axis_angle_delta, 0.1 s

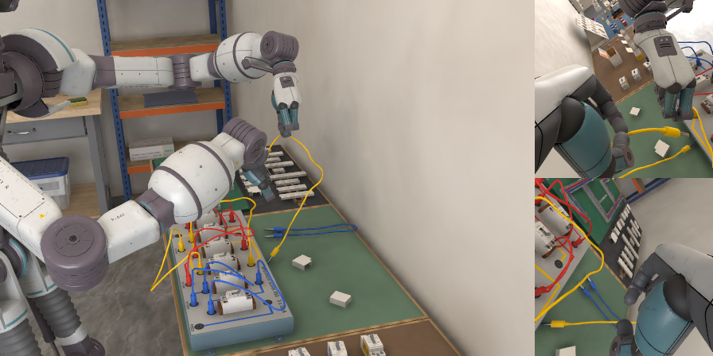R 651 173 226, 37 25 -90, -43 90 8, 12, tips 24 35 134, 26 81 135, 9 54 93. L 676 285 348, 1 -3 -100, -47 88 -3, 0, tips 25 -49 134, 28 -65 136, 9 -56 78. Base. Camera 1005 -1167 843, -24 89 -38, 97 24 -4

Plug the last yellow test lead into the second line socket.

right position: 2.5 3.3 -2.7; rotation: -0.08 -0.93 -0.36 0.3; gripper: 1.2; thumb: 0.0 0.0 0.0; index: 0.0 0.0 0.1; middle: 0.0 0.0 0.0
left position: 1.0 0.9 2.2; rotation: -0.66 0.63 0.41 0.1; gripper: 0.0; thumb: 0.4 -2.3 -1.5; index: 0.5 2.1 -1.6; middle: 0.0 0.0 0.0
base: 0.0 0.0 0.0
